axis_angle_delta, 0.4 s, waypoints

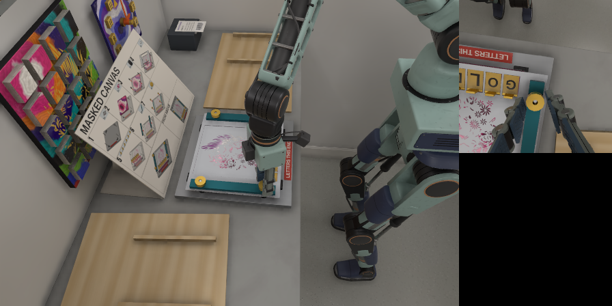R 445 262 81, 0 0 -100, -39 92 0, 36. Base. Camera 429 731 799, 13 -61 -78, -99 -13 -6

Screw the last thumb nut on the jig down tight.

position: 0.0 0.0 0.0; rotation: 0.01 0.01 1.00 16.5
base: 0.0 0.0 0.0
